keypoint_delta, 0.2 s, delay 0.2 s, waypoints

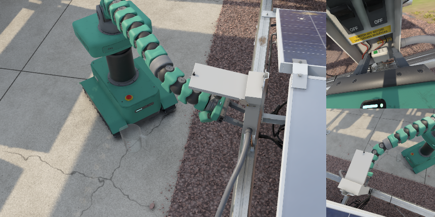R 234 1166 980, 89 32 -32, -34 1 -94, 62. Camera 1860, -5 74 67, 100 7 0

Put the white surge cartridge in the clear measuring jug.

R503500500491500478508500523
